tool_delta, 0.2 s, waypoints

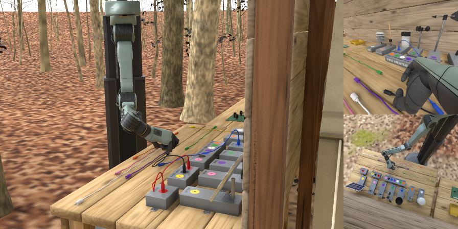R -33 572 1743, 17 82 55, 98 -8 -19, 13, tips 22 33 128, 23 79 130, 8 52 90, -13 48 79. Base. Camera 625, 0 23 97, 100 2 0

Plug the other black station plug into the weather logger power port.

R502499510500500500501t500500500i500499500m501500500r500500500 B500500500
